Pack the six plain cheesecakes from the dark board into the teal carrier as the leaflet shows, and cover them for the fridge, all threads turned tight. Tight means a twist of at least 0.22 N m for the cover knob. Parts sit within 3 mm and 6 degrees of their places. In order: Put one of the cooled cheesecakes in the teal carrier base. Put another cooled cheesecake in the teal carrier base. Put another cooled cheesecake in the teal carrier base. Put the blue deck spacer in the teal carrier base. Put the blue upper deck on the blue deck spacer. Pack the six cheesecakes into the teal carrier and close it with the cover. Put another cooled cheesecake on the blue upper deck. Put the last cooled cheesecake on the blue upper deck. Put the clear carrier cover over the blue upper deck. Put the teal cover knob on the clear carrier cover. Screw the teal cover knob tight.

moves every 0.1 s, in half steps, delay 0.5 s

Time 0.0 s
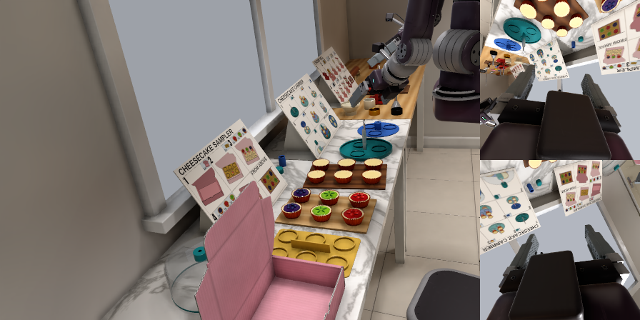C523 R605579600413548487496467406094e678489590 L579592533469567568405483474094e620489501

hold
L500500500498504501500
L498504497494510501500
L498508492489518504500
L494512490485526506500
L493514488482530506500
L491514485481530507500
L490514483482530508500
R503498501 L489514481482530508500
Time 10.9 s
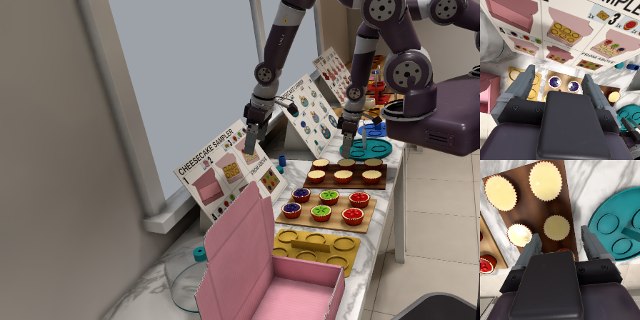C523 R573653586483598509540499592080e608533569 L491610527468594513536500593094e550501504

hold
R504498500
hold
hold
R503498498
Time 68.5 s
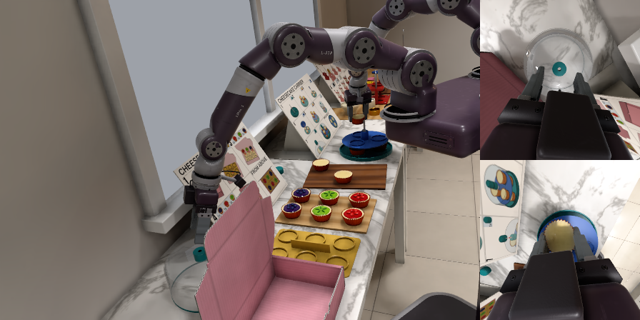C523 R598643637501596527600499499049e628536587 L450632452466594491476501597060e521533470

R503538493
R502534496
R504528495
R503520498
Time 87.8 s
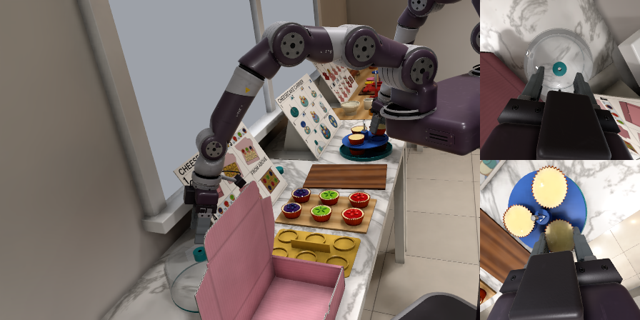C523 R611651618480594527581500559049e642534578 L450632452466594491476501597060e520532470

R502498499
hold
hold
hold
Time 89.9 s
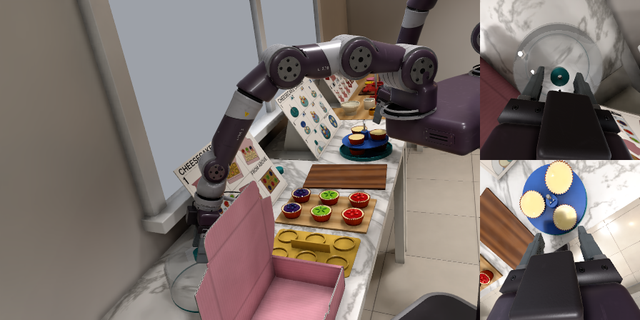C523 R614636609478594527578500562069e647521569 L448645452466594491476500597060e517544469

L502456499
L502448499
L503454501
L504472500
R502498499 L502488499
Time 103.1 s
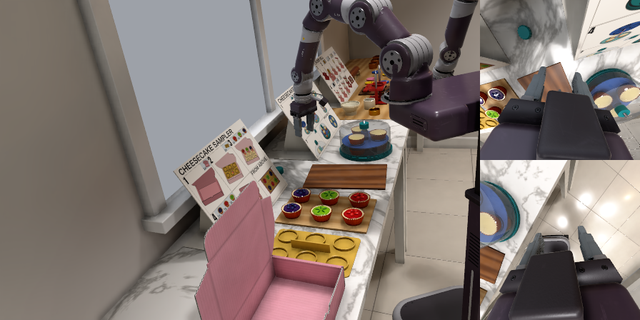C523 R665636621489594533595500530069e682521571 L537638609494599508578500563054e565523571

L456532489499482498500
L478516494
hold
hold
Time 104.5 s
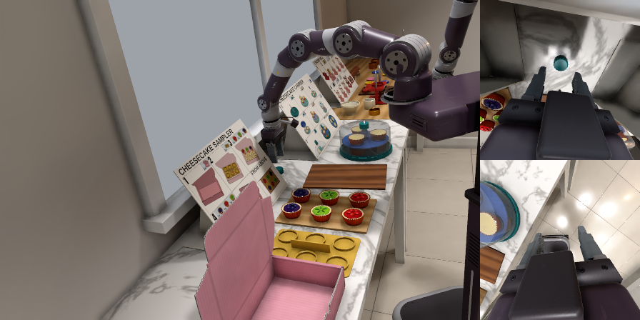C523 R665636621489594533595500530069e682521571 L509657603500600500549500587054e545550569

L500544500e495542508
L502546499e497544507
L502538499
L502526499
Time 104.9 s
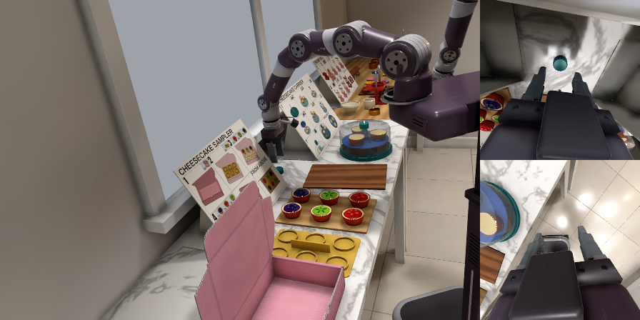C523 R665636621489594533595500530069e682521571 L509657604500600501548500587054e545551569

L502514499
hold
hold
L503496498498500501466
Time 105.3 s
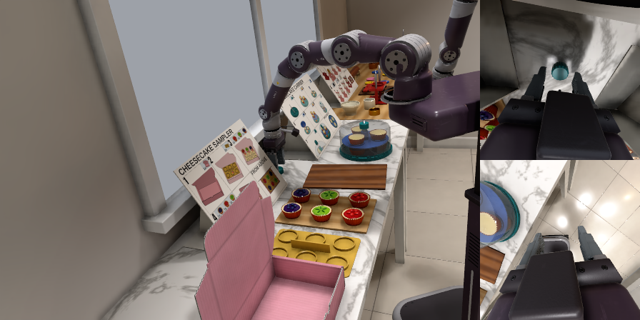C523 R665636621489594533595500530069e682521571 L509667604500600500548500588054e544559570

hold
L502498499
hold
L501494497
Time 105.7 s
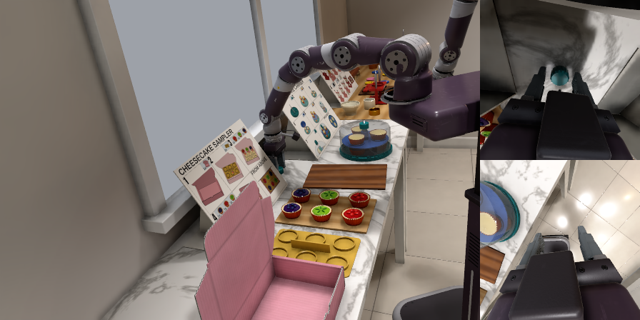C523 R665636621489594533595500530069e682521571 L509670604500600500548500588054e544563570

L501476497
L502458499
L503452498
L503456498
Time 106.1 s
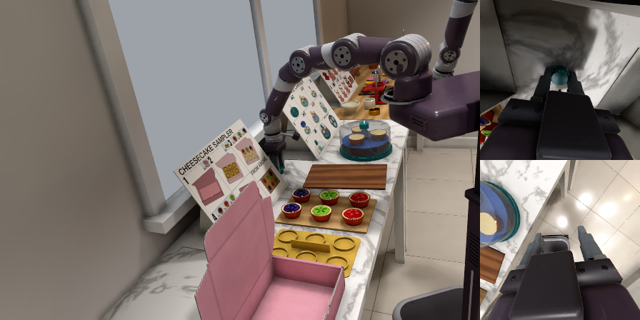C523 R665636621489594533595500530069e682521571 L509670604500600499548501588035e544563570

L502472499
hold
hold
hold
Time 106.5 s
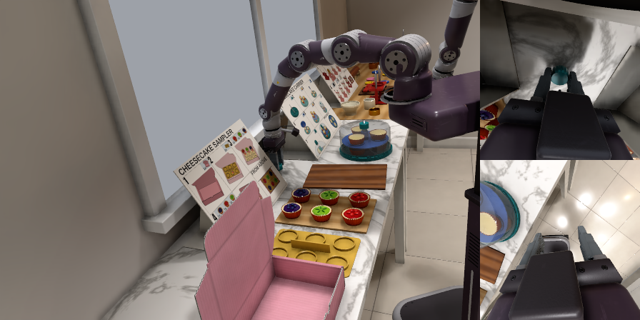C523 R665636621489594533595500530069e682521571 L509664604499600500548500588035e544558570

L520480502500492500500
L539460507500482500500
L557442510500474500500
L570428512500468500500
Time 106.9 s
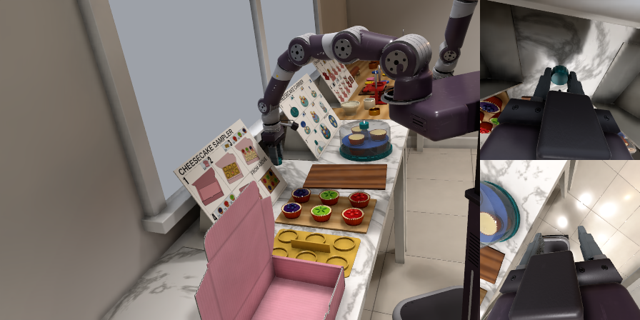C523 R665636621489594533595500530069e682521571 L509660604500600499548501588035e544553570

L577422512499464498500
L578424514499462498500
L578430514499462498500
L578436514499462498500
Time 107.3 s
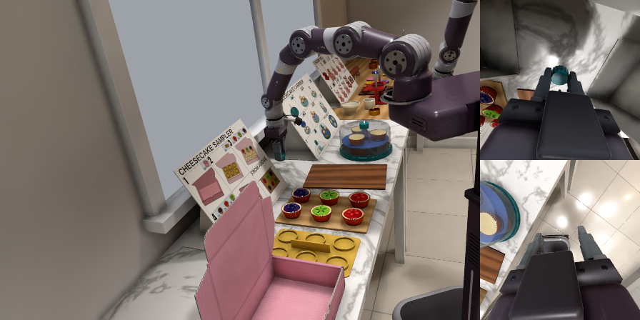C523 R665636621490594533595500530069e682521571 L514655605499600500540500592035e547548571

L580446513499462498500
L580452513499462498500
L579460516499462498500
L579466516499462498500
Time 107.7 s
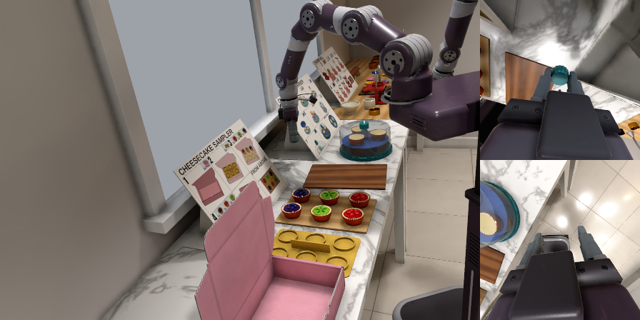C523 R665636621489594533595500530069e682521571 L531639609499600500513500599035e557530572

L578476514500464500500
L578482514500464500500
L578490514499462498500
L578496514499462498500
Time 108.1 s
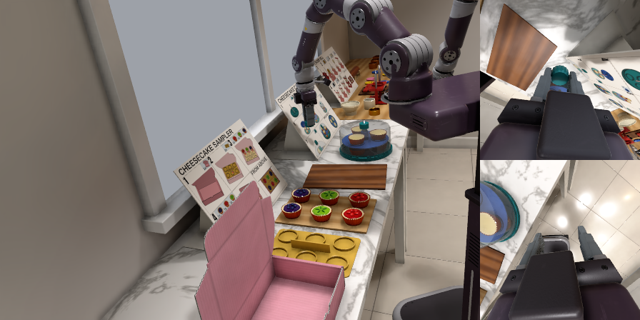C523 R665636621490594533595500530069e682521571 L548628612499600500485500599035e568519572

L578498514500462500500
L578498514502462499500
L578498514502462499500
L578498514500464500500
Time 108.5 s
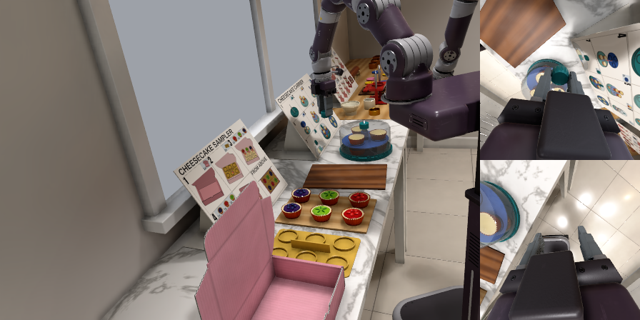C523 R665636621489594533595500530069e682521571 L565623615499600500458500591035e579513573

L575498513500464500500
L568498513500466500500
L554498510502474499500
L538498505502482499500
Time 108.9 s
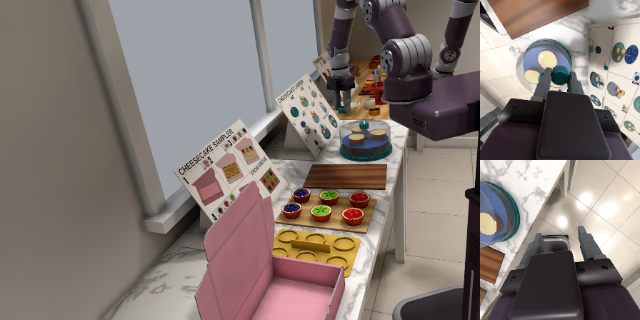C523 R665636621489594533595500530069e682521571 L582623619500600500433500575035e589512575

L520498502499490498500
hold
hold
hold
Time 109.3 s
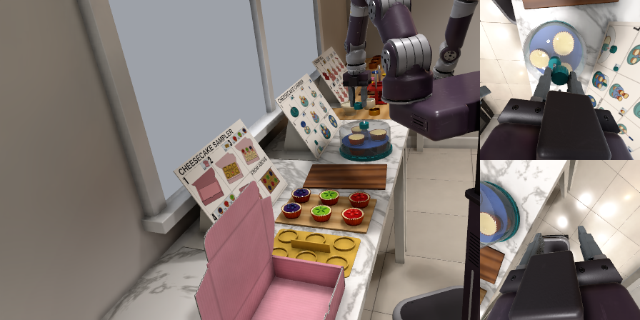C523 R665636621489594533595500530069e682521571 L597623622499600500416499555035e598513577

hold
hold
L500498496
hold
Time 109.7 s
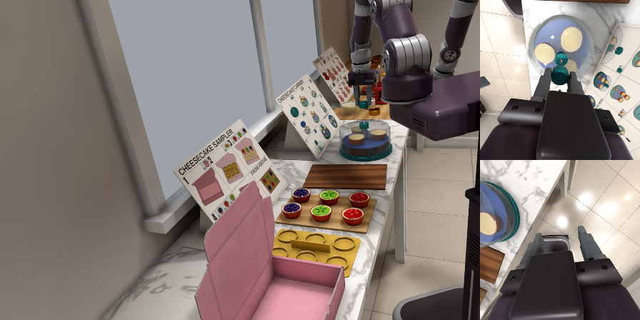C523 R665636621489594533595500530069e682521571 L601623623500600499413500549035e601514578

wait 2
L499520498
L499540498
L499550498503500501500
L498548501
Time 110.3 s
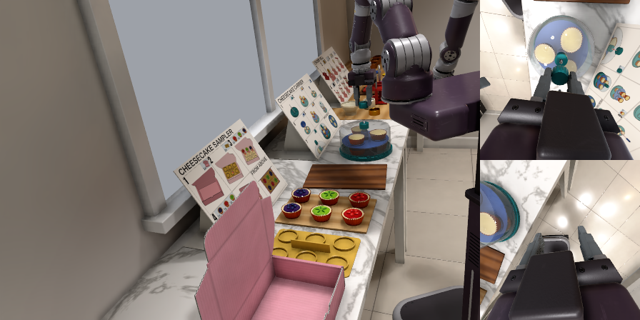C523 R665636621489594533595500530069e682521571 L601623623500600499413500549035e601513577

L499536498
L501524497
L501516497
L501512497
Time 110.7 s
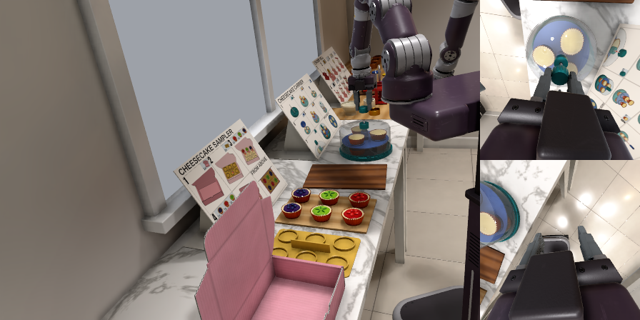C523 R665636621489594533595500530069e682521571 L601629623500600499413500549035e601517580

hold
hold
L501500497499544498500
L501500497499588498500
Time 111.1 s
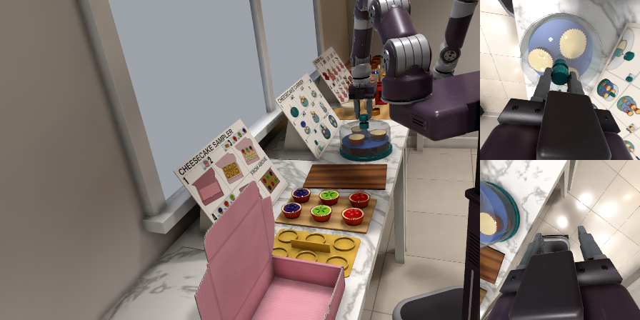C523 R665636621489594533595500530069e682521571 L601637623500600500413500549035e601522583

L501500497500602500500
L499500498499602498500
L499500498499602498500
L499500498500602500500
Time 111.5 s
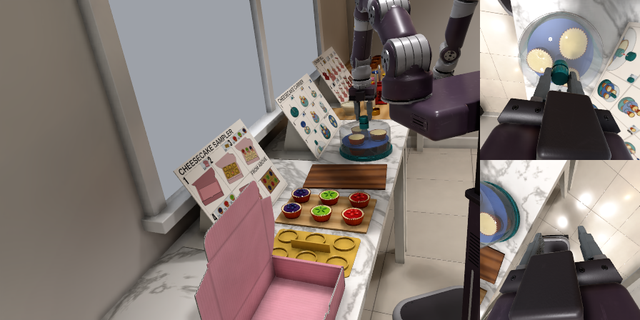C523 R665636621489594533595500530069e682521571 L601638623500600500415500553035e601524583

L499500498499604498500
L499500498499604498500
L499500498500602500500
L499500498500602500500
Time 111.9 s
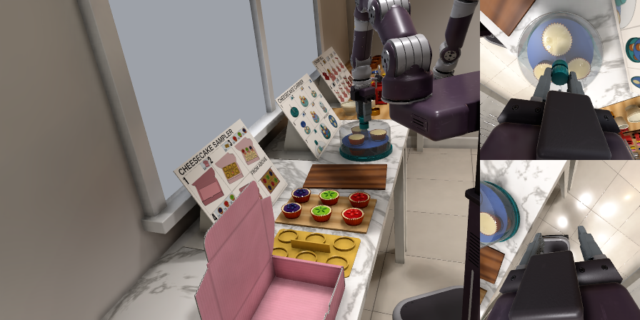C523 R665636621489594533595500530069e682521571 L601638623500600500476500597035e601524583

L499500498499604498500
L500500500499604498500
L500500500502602499500
L500500500502602499500
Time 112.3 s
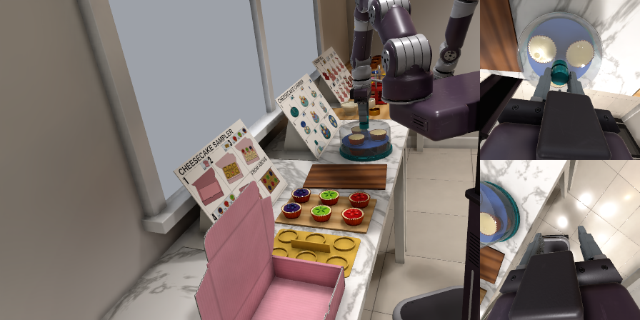C523 R665636621489594533595500530069e682521571 L601638623500600500552500585035e601524583

L500500500501602497500
L500500500501604497500
L502500499501604497500
L502500499501602497500
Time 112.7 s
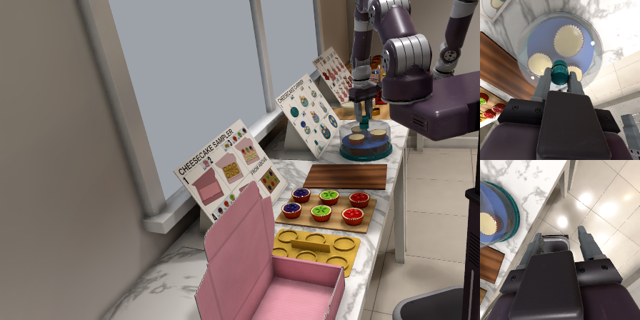C523 R665636621489594533595500530069e682521571 L601638623500600500595500532035e601524583

L502500499501602497500
L502500499499604498500
L502500499499604498500
L502500499499604498500
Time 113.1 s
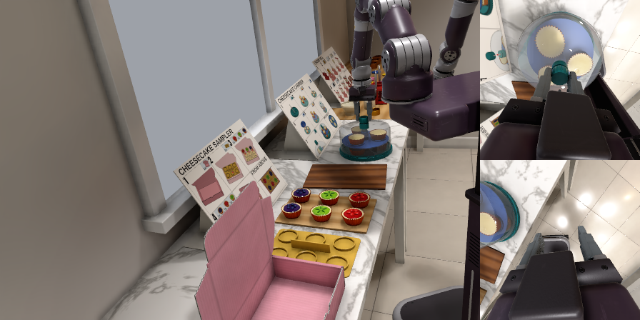C523 R665636621489594533595500530069e682521571 L601638623499600500585501447035e601524583

L502500499499604498500
L502500499499602498500
L501500497499602498500
L501500497499604498500
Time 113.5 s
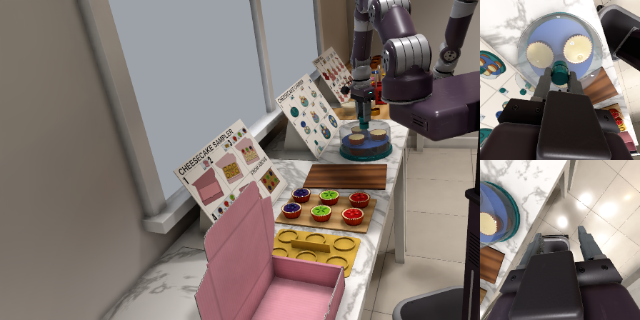C523 R665636621489594533595500530069e682521571 L601638623499600501523501403035e601524583

L501500497499602498500
L501500497500596500500
L501500497500560500500
hold
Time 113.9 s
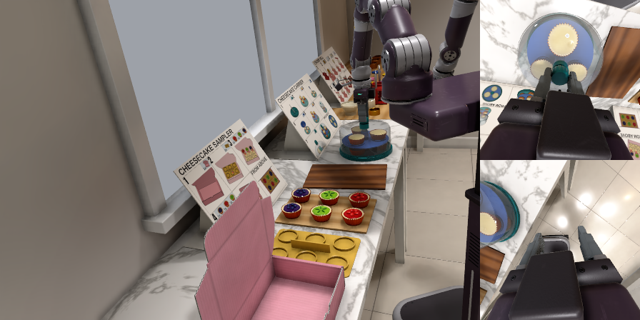C523 R665636621489594533595500530069e682521571 L601638623500600500447500415035e601524583

hold
hold
L501500497500500500511
hold
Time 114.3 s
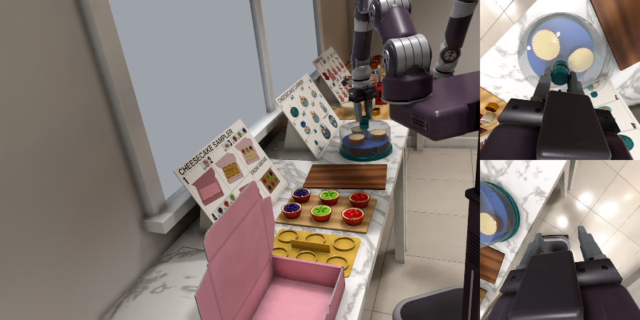C523 R665636621489594533595500530069e682521571 L601638623500600500406500467035e601524583

hold
hold
L501498497500474500500
L501498497500430500500
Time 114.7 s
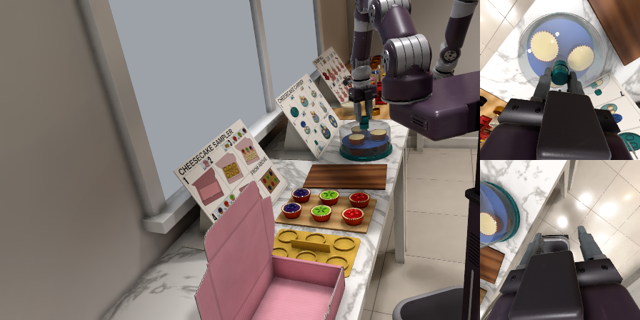C523 R665636621489594533595500530069e682521571 L601638623500600500403500475037e601524583

L499498498500402500500
L500498500500394500500
L500498500500392500500
L501498497499392503500
L501498497499392503500
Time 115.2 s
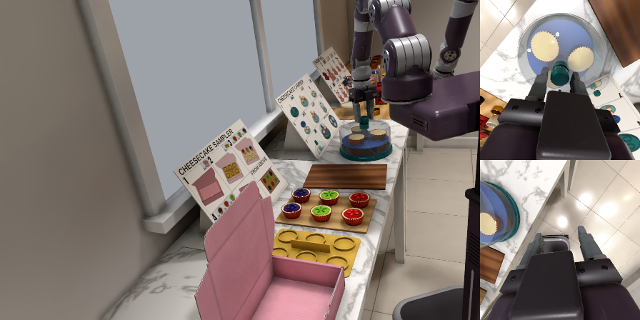C523 R665636621489594533595500530069e682521571 L601639623500600500405500468046e601525583

L501498497500392500500
L499498498500392500500
L499498498498392501500
L501498497498392501500
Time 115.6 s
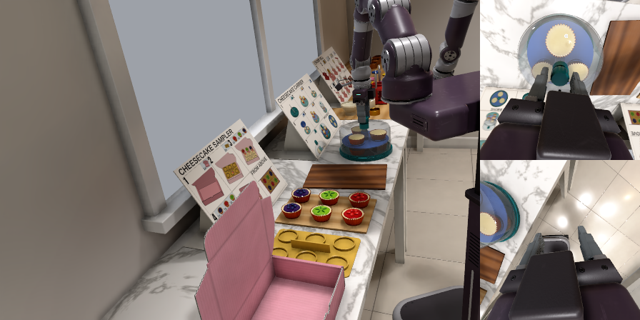C523 R665636621489594533595500530069e682521571 L601639623501600500456500410046e601525583

L501498497500392500500
L501500497500392500500
L499500498498392501500
L499498498498392501500
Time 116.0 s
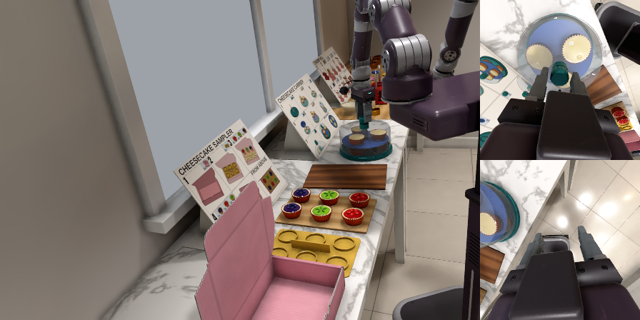C523 R665636621489594533595500530069e682521571 L601638623500600500536500407046e601524583

L501498497501392502500
L501498497501392502500
L502498499500392500500
L502498499500392500500
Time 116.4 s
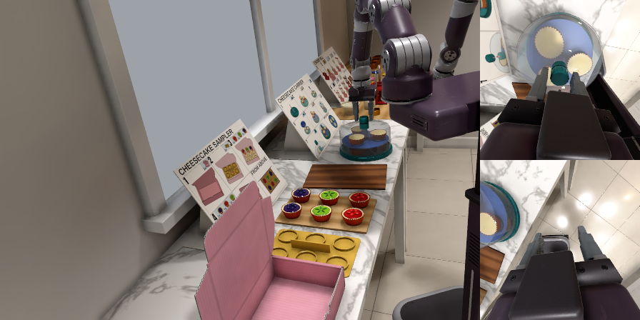C523 R665636621489594533595500530069e682521571 L601639623500600500593500463046e601525583

L499498498500392500500
L499498498500392500500
L501498497500392500500
L501498497498392501500
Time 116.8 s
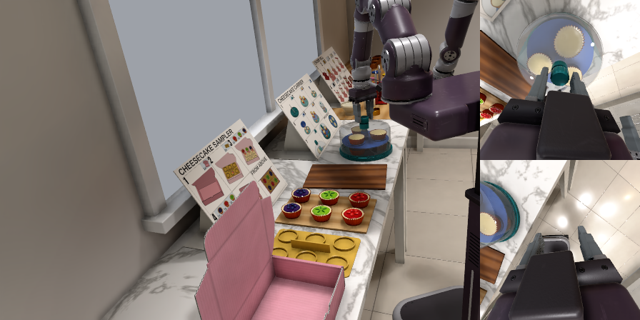C523 R665636621489594533595500530069e682521571 L601639623500600500590500544046e601525583

L499498498498392501500
L499500498501392502500
L501498497501392502500
L502498499501392502500
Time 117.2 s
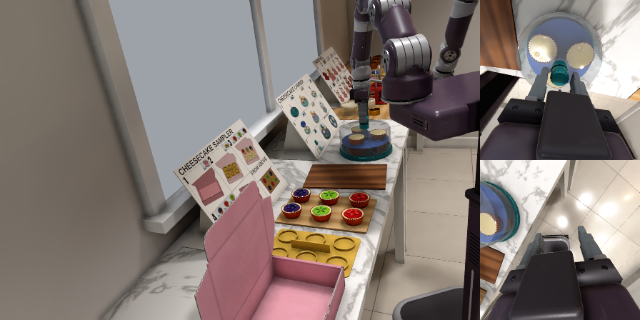C523 R665636621489594533595500530069e682521571 L601639623500600500528500596046e601525583

L502498499498392501500
L501498497500418500500
L499498498500460500500
hold
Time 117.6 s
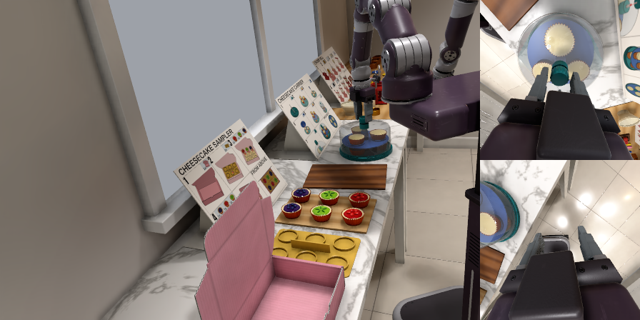C523 R665636621489594533595500530069e682521571 L601639623500600500449500586046e601525583

hold
L501498497501502502475
hold
hold
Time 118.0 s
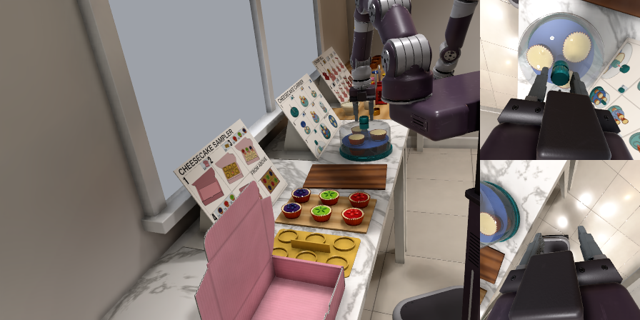C523 R665636621489594533595500530069e682521571 L601639623500600500404500528046e601525583

hold
L499498498500524500500
L499498498500568500500
L499498498502598499500
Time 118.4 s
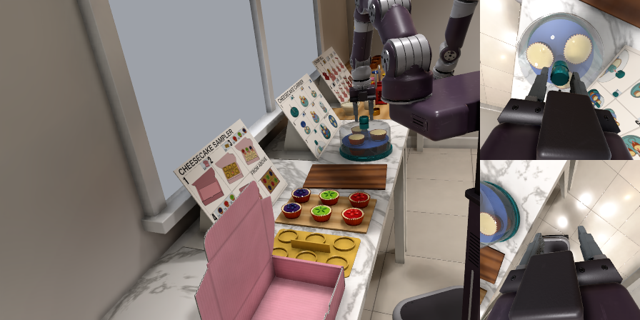C523 R665636621489594533595500530069e682521571 L601639623500600500403500523043e601525583

L499498498501608497500
L501498497499608498500
L501498497501608497500
L501498497501608497500
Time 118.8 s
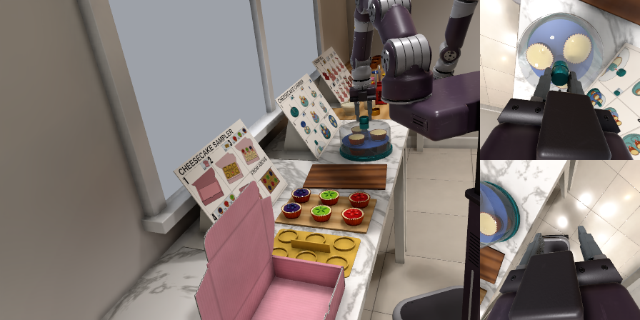C523 R665636621489594533595500530069e682521571 L601639623500600500405500530034e601525583

L501498497499610498500
L501498497499610498500
L501498497499608498500
L501498497499608498500
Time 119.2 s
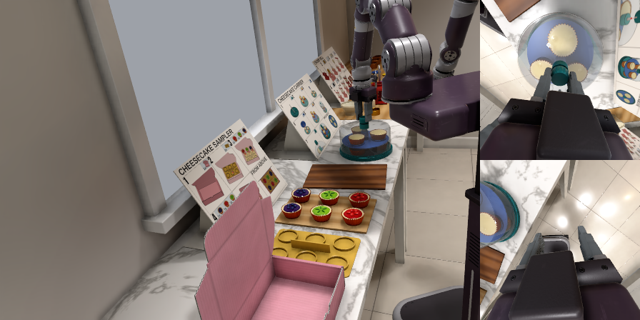C523 R665636621489594533595500530069e682521571 L601639623499600500454500589034e601525583

L501500497499608498500
L501500497499608498500
L501500497499608498500
L501500497499608498500
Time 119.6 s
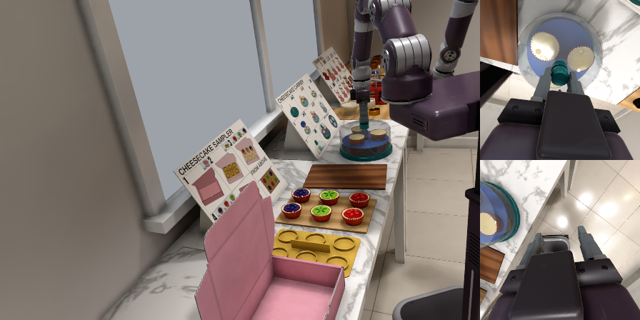C523 R665636621489594533595500530069e682521571 L601639623500600500535500594034e601525582

L501500497499608498500
L501500497499610498500
L501500497499608498500
L501500497499608498500
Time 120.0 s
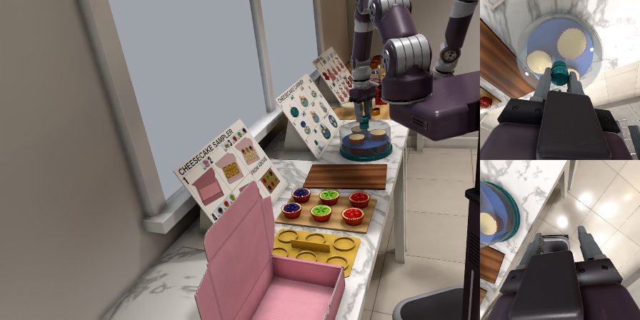C523 R665636621489594533595500530069e682521571 L601639623500600500592500538034e601525582

L501500497499608498500
L501500497499608498500
L501500497498608497500
L501500497498608497500
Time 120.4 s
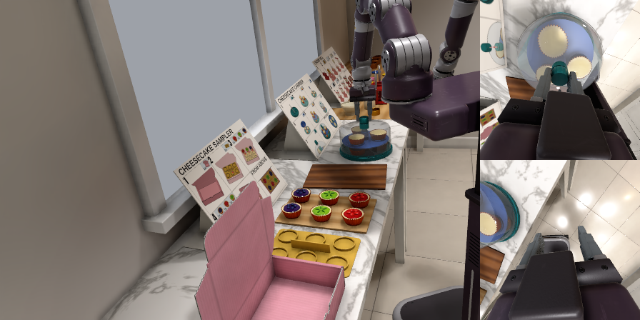C523 R665636621489594533595500530069e682521571 L601639623499600500591501458034e601525582

L499500498499608498500
L499500498499610498500
L499500498499608498500
L499500498499608498500
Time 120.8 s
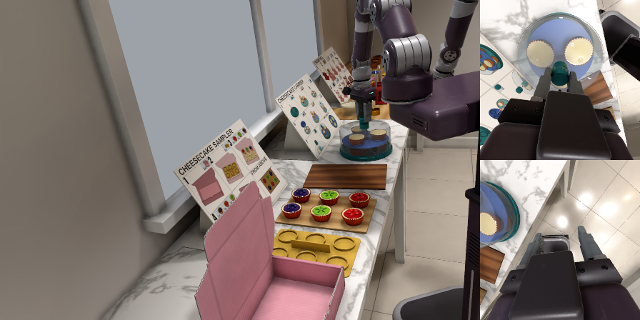C523 R665636621489594533595500530069e682521571 L601639623499600501530501405034e601525582

L499500498500608500500
L499500498500584500500
L499500498500540500500
hold
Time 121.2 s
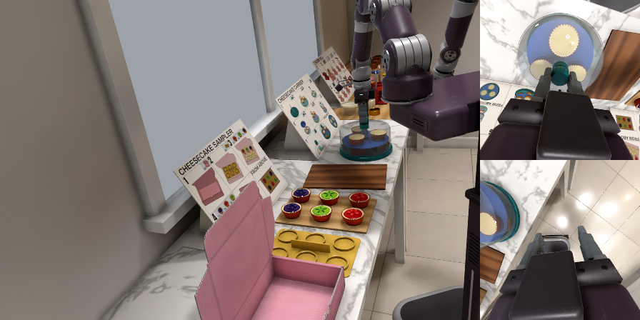C523 R665636621489594533595500530069e682521571 L601639623500600501450500413034e601525582

hold
L499500498500500500512
hold
hold
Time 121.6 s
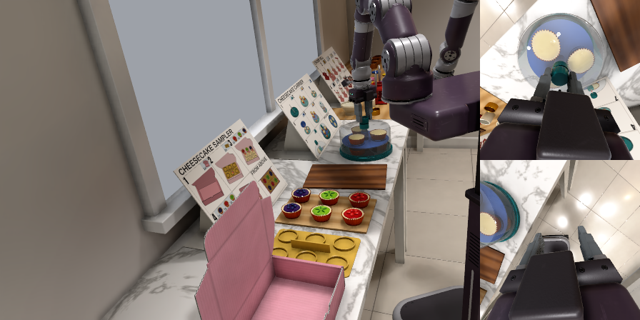C523 R665636621489594533595500530069e682521571 L601639623500600500404500471034e601525582

L502496499
L502496499500492500500
L501498497500454500500
L499498498500412500500
